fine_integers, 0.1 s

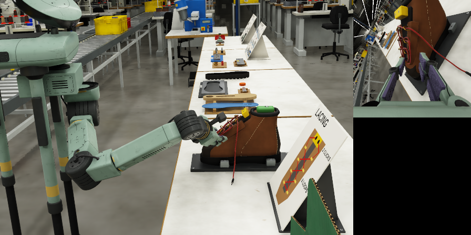R 693 -234 139, 46 78 -43, 40 -61 -68, 34. Base. Camera 463 -1659 647, 7 95 -29, 100 -8 -5
69300,-23421,13932,-20973,-1895,-7713,3400,0,0,0

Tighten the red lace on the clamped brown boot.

69516,-23030,13732,-20653,-2019,-7699,1600,2,9,3
